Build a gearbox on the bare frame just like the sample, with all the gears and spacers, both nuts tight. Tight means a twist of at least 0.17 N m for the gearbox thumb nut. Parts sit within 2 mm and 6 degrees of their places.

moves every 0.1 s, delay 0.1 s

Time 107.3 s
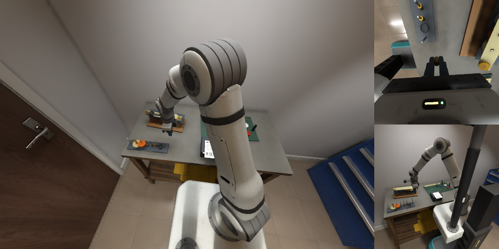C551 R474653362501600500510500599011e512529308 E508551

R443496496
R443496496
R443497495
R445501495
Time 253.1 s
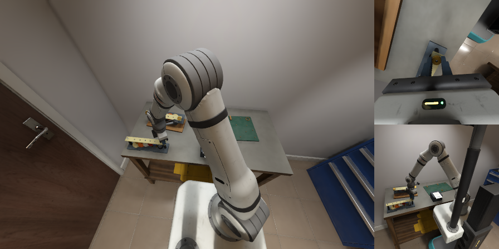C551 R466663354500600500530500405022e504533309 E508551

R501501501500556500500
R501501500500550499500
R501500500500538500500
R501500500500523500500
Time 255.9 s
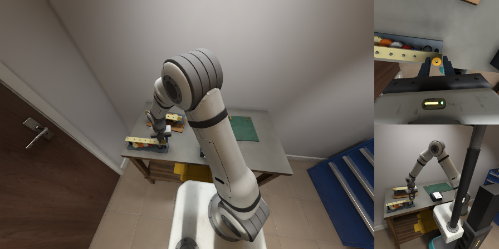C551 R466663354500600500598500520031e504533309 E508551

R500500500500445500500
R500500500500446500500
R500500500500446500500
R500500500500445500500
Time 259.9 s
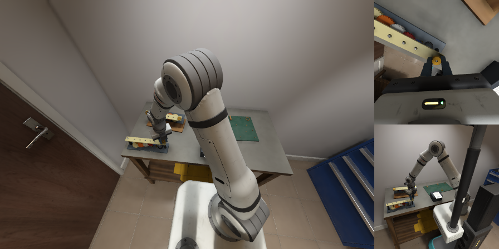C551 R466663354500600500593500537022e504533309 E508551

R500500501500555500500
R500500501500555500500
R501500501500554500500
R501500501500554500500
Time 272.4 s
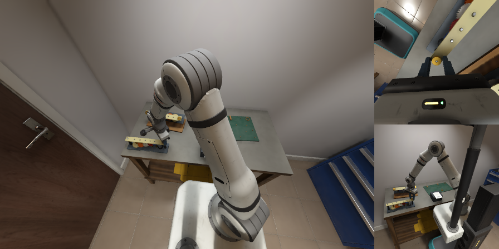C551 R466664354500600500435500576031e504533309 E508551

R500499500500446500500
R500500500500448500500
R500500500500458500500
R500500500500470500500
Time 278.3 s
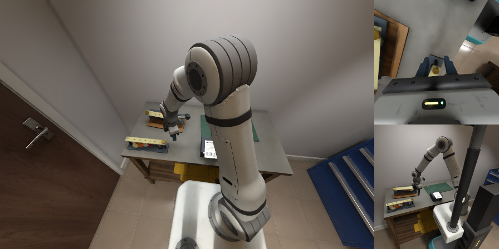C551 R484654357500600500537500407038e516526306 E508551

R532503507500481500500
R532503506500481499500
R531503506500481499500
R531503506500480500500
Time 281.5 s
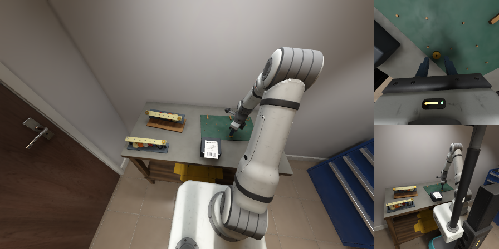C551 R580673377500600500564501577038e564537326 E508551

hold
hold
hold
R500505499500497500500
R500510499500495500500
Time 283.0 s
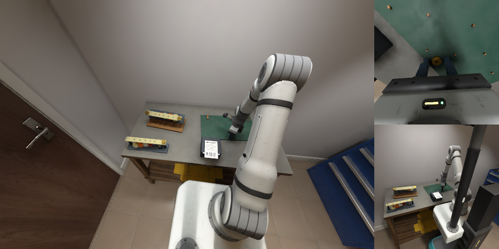C551 R580682376500600500557500582038e566543332 E508551

hold
hold
hold
R500497500
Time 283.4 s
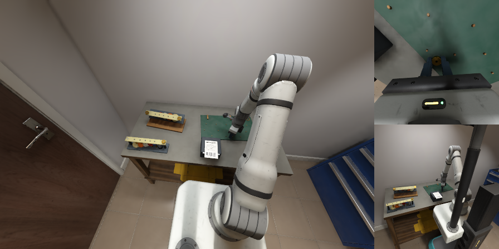C551 R580682376500600500557500582022e566543332 E508551

R500494500
R499485500
R497474499500499500500
R485467498500496500500
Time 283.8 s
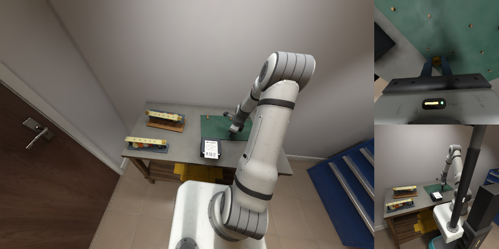C551 R579677376500600500557500582022e565541330 E508551

R468467496500491500500
R453474496500486500500
R446483495500484500500
R444490495500484500500
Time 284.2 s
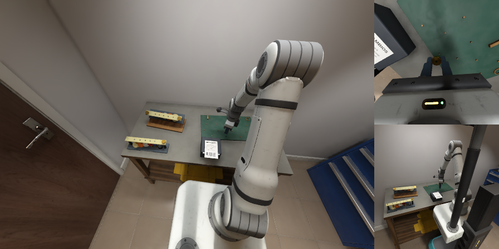C551 R565665375500600500544500590022e556532322 E508551

R443493495500483501500
R442495495500482501500
R442495494500482501500
R442495494500482500500
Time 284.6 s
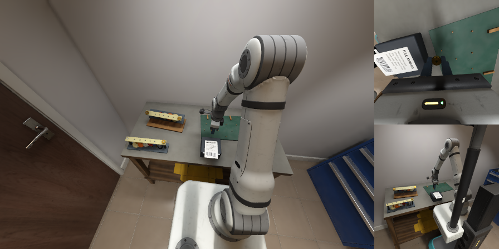C551 R541662373501600500521500598022e544529318 E508551

R442495494500481500500
R442495495499481501500
R442495495499481501500
R443495495500480501500
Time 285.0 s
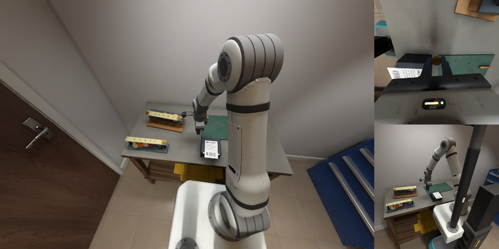C551 R516660370501600500494500600022e532528316 E508551

R443495495500480501500
R443495495500480501500
R443495495500481501500
R443495495500481501500
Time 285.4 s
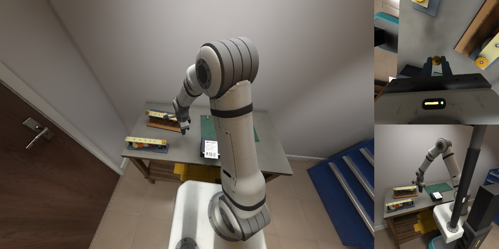C551 R493658368501600500465500594022e520529313 E508551

R443495495500480500500
R443495495500480500500
R442495495500481501500
R443495495500481501500
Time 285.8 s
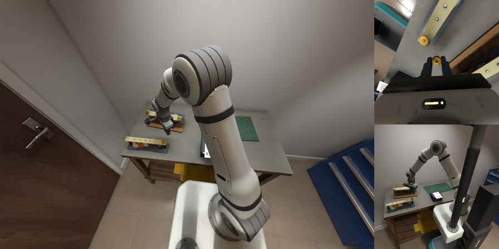C551 R469656366501600500440500580022e509532312 E508551

R442495495500481501500
R442495495500482501500
R442494495500483500500
R443494495500483500500
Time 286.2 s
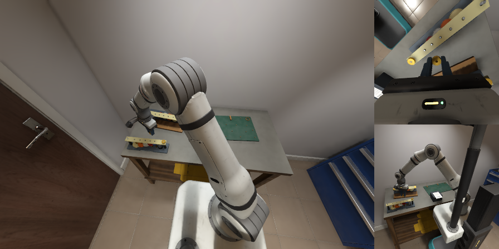C551 R444654364500600500421500561022e497538311 E508551

R443495495500483501500
R443497495500484501500
R444500494500485501500
R454507495500488500500
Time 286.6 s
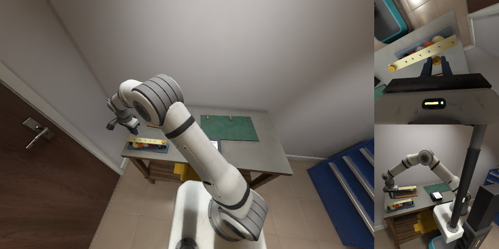C551 R420652361501600500409500541022e485547311 E508551

R469514497500492500500
R484516499500496501500
R494512500
R499506500
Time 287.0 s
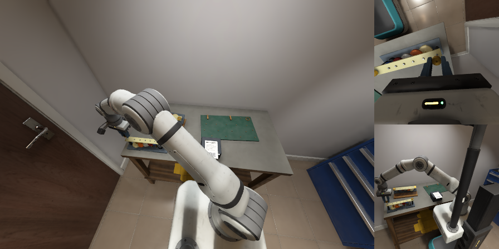C551 R408657360500600500405500531022e476557311 E508551

R501503500
hold
hold
R500500500
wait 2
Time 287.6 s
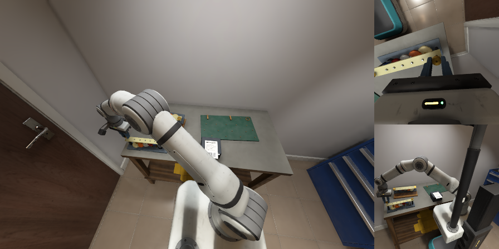C551 R408659360500600500405500531022e476558312 E508551

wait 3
R500502499
R500504499
R500505499
R501504500
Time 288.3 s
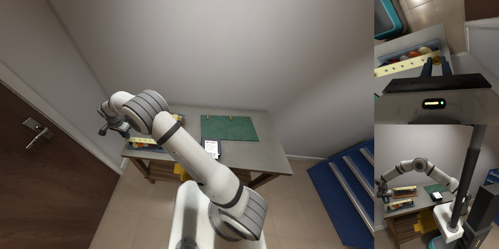C551 R408660360500600500405500531022e475558312 E508551

R501504500
R500504500
R500503500
hold
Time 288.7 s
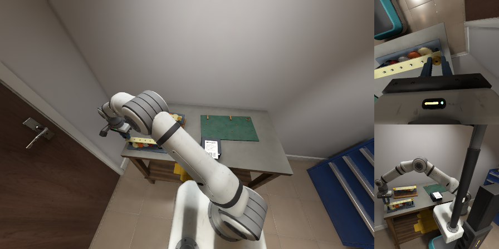C551 R408662360500600500405500531022e475559312 E508551

hold
hold
R500502499
R500504499500501500500
R500504500500510500500
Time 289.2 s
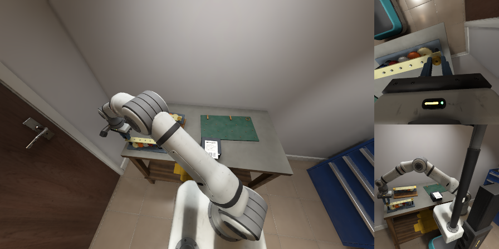C551 R408662360500600500405500531022e475559312 E508551

R500502500500521500500
R500502500500536500500
R500502500500549500500
R500502500500555500500
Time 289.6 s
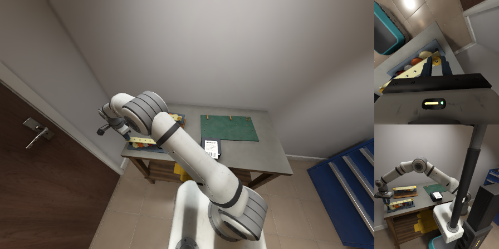C551 R408663360500600500423500564022e474560313 E508551

R500502500500556500500
R500502500500557500500
R500502500500557500500
R500502500500556500500
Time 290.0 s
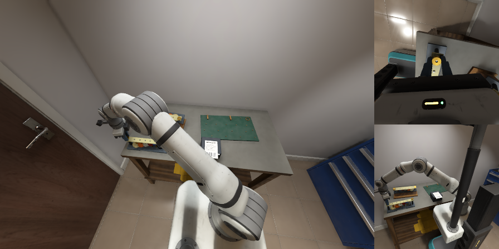C551 R408663360500600500493500600022e474560313 E508551

R500502500500556500500
R500502500500557500500
R500502500500557500500
R500502499500556500500
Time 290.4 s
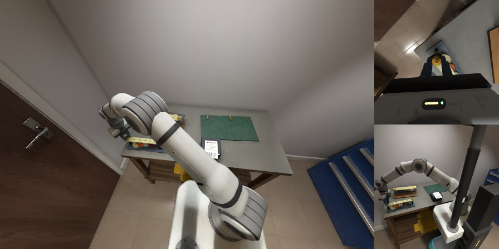C551 R408663360500600500568500574022e474560313 E508551

R500502499500556500500
R500502499500557500500
R500502499500557500500
R500502499500556500500
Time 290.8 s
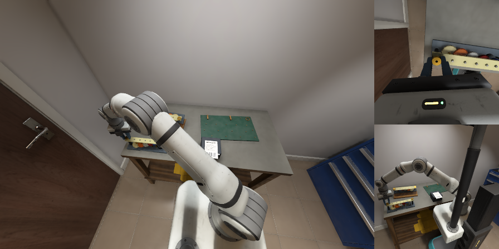C551 R408663360500600500600500502022e474560312 E508551

R500502499500556500500
R500502499500557500500
R500502499500557500500
R500502499500556500500
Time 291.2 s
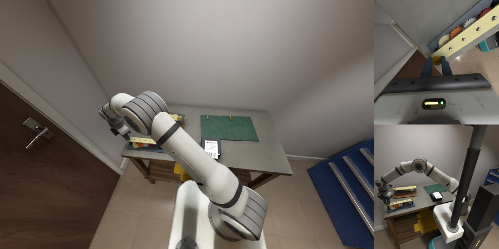C551 R408663360500600500570500429022e474560312 E508551

R500502500500554500500
R500502500500544500500
R500502500500532500500
R500502500500517500500
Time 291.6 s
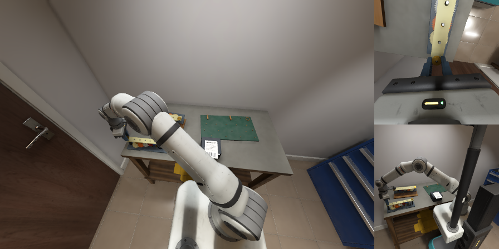C551 R408663360500600500509500400022e474560313 E508551

hold
hold
R500502500500501500510
R500502500500501500509
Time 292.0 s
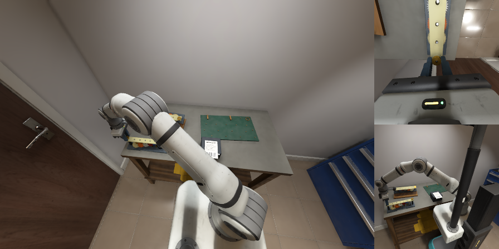C551 R408663360500600500500500400022e474560313 E508551

hold
hold
R500499499500498500500
R500500500500490500500
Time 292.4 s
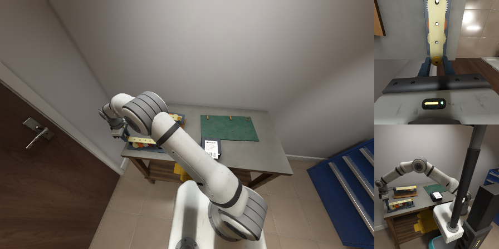C551 R408663360500600500499500400031e474560313 E508551

R500500500500479500500
R500500500500464500500
R500499500500453500500
R500499500500447500500
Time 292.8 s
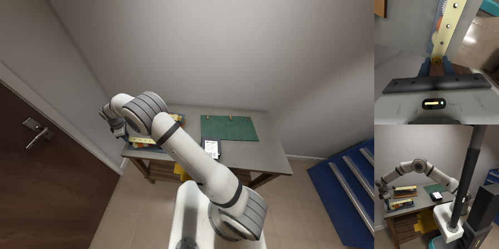C551 R408663360500600500537500407031e474560313 E508551

R500500500500446500500
R500500500499445500500
R500500500499445500500
R500500500500446500500
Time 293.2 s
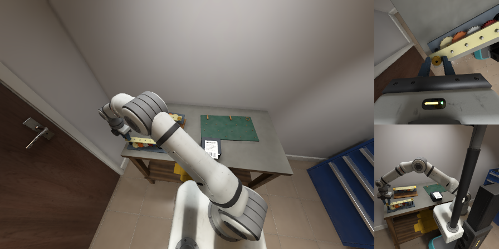C551 R408663360500600500592500461031e474560313 E508551

R501500500500446500500
R500499500500445500500
R500499500500445500500
R500500500500446500500
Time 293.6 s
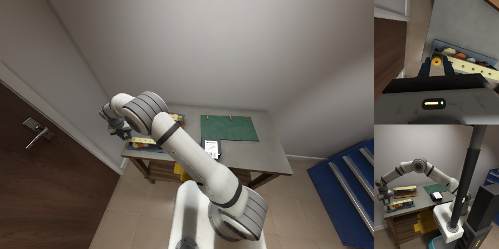C551 R408663360500600500593500538031e474560313 E508551

R500500500500446500500
R500500500500446500500
R500500500500446500500
R500500500500445500500
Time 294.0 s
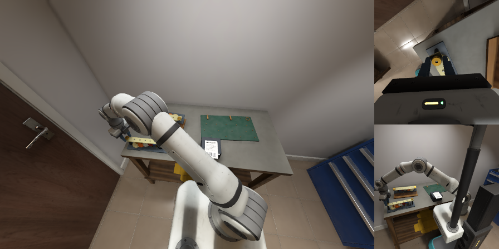C551 R408663360500600500539500592031e474560313 E508551

R500500500500445500500
R501500500500446500500
R501499500500446500500
R500499500500445500500
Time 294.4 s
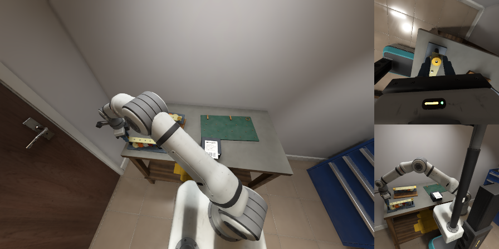C551 R409663360500600500462500592031e474560313 E508551

R500500500500445500500
R500500500500446500500
R500500500500446500500
R500500500500446500500
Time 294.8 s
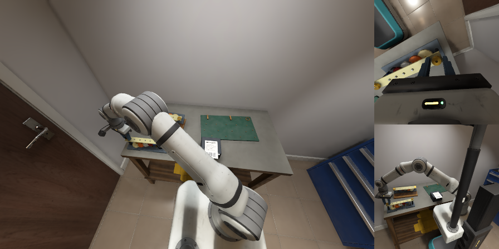C551 R408663360500600500407500538031e474560313 E508551

R500500499500445500500
R500499500500445500500
R500499500500448500500
R500500500500458500500
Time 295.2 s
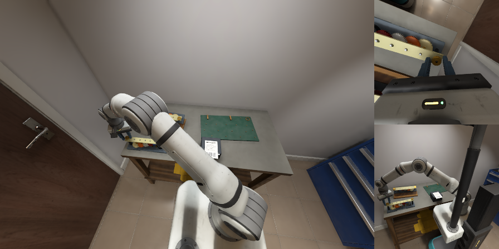C551 R408663360500600500408500460031e474560313 E508551

R500500500499470500500
R500500500499484500500
hold
hold
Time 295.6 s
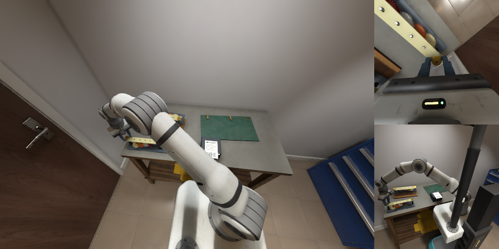C551 R408663360500600500429500430031e474560313 E508551

hold
R500499500500500500469
hold
hold
hold
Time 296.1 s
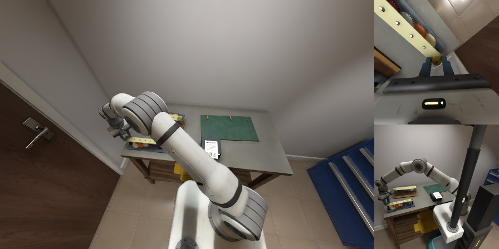C551 R408663360500600500429500430023e474560313 E508551

hold
hold
R500500500501506500500
R500500500501516500500
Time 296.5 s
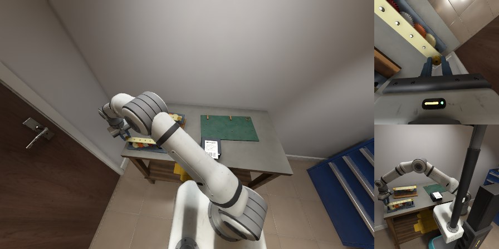C551 R408663360500600500428500430022e474560313 E508551

R500500500500530500500
R500500500500544500500
R500500500500553500500
R500500500500556500500
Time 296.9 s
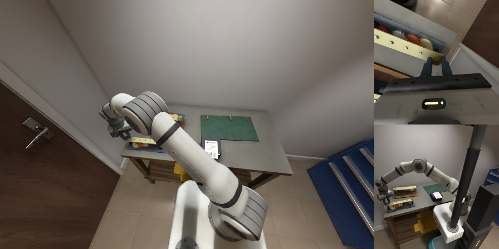C551 R408663360500600500404500473022e474560313 E508551

R500500500501557500500
R500500500500557500500
R500500500500557500500
R500500500500557500500
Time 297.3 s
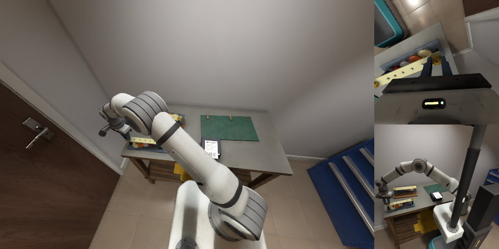C551 R408663360500600500415500552022e475560313 E508551

R500500500500558500500
R500500500500558499500
R500500500500557499500
R500500500500557500500
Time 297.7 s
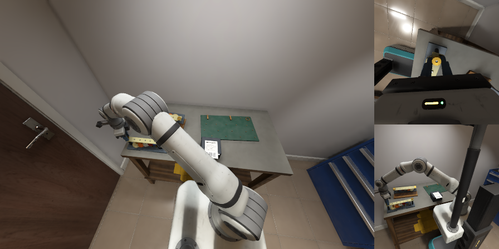C551 R408663360500600500482500598022e474560313 E508551

R500500500500557500500
R500500500500557500500
R500500500500557500500
R500500500500557500500
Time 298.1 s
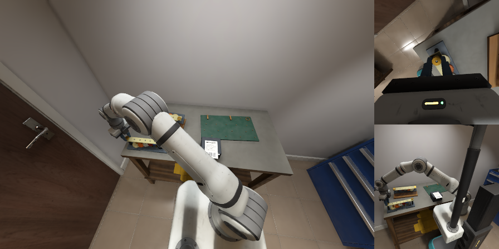C551 R408663360500600500560500580022e475560313 E508551

R500500500500557500500
R500500500500557500500
R500500500500557500500
R500500500500557500500
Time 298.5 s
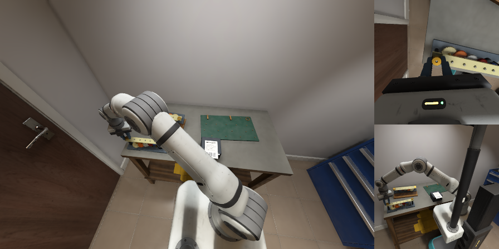C551 R408663360500600500599500510022e475560313 E508551

R500500500500557500500
R500500500500557500500
R500500500500558500500
R500500500500558500500
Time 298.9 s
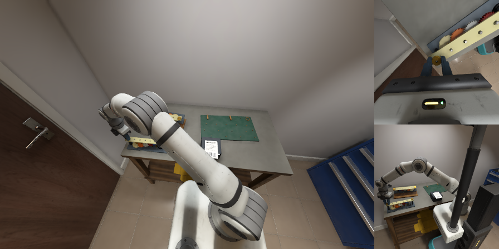C551 R408663360500600500575500434022e474560313 E508551

R500500500500557500500
R500500500500557500500
R500500500500550500500
R500500500500538500500
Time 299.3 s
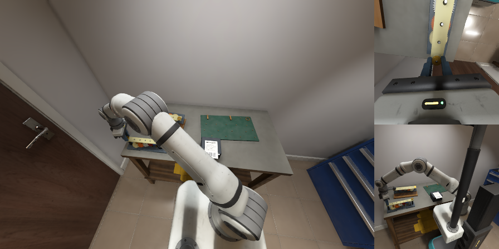C551 R408663360500600500502500400022e474560313 E508551

R500500500500524500500
hold
hold
R500500500500500500500
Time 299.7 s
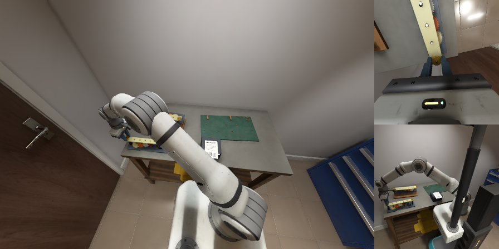C551 R408663360500600500473500404022e474560313 E508551

hold
R500500500500500500510
R500500500500500500509
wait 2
R501500500500495500500
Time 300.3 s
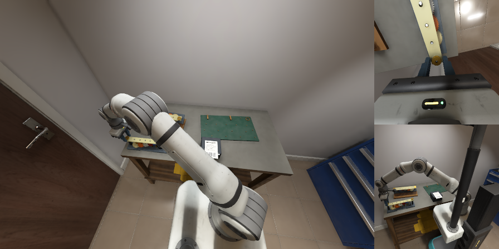C551 R408663360500600500473500404031e474560313 E508551

R501500500500485500500
R500500500500472500500
R500500500500458500500
R500500500499449500500
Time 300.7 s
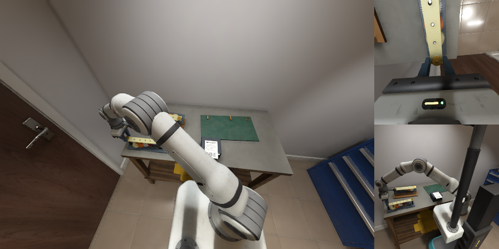C551 R408663360500600500494500400031e474560313 E508551

R500499500499446500500
R500499500500446500500
R500500499500445500500
R500500499500445500500
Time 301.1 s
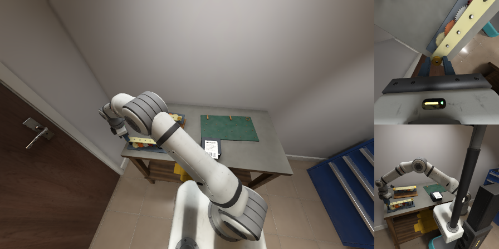C551 R408663360500600500564500424031e474560313 E508551

R500500500500446500500
R500500500500446500500
R500500500500445500500
R500500500500445500500
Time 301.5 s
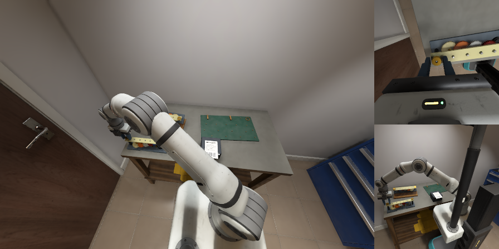C551 R408663360500600500600500492031e474560313 E508551

R500500500500446500500
R500499500500446500500
R500499500500446500500
R500500500500445500500
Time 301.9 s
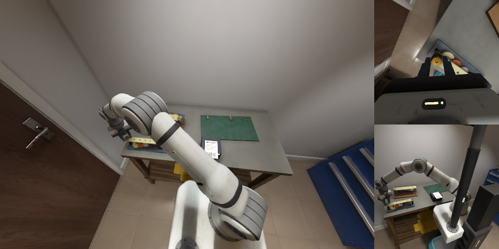C551 R408663360500600500576500566031e474560313 E508551

R501500500500445500500
R500500500500446500500
R500499500500446500500
R500500500500446500500
